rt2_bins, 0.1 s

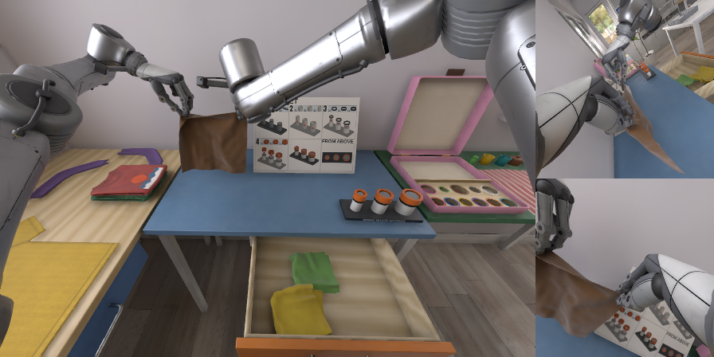R 747 85 1036, 34 9 -94, 94 -1 34, 0, tips 17 42 135, 26 55 136, 7 54 136, -11 47 60. L 755 268 1039, -1 -26 -97, 0 97 -26, 0, tips 18 -45 133, 26 -61 135, 6 -59 135, -11 -47 60. Base. Head 0 38. Camera 143 2 1256, 78 0 -62, 0 -100 0

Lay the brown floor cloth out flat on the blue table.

0 132 129 126 126 126 128 255 128 128 128 128 128 128 128 128 128 128 128 128 130 129 126 128 128 137 255 128 128 128 128 128 128 128 128 128 128 128 128 128 128 128 128 128
